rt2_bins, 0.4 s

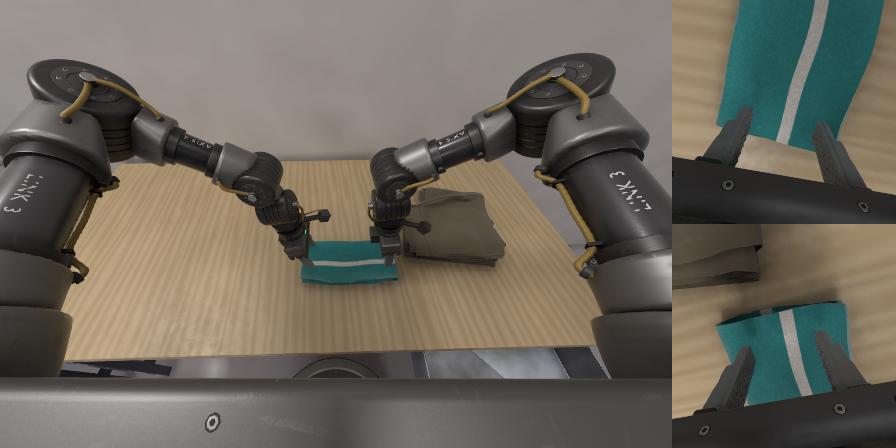R 460 -144 856, 0 -13 -99, -100 -3 1, 60. L 454 74 857, 1 -25 -97, -100 -4 0, 60. Base. Head 0 52. Camera 125 0 1418, 62 0 -79, 0 -100 0

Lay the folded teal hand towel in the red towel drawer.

0 128 128 120 128 128 128 115 128 128 119 128 128 128 115 128 128 128 128 128
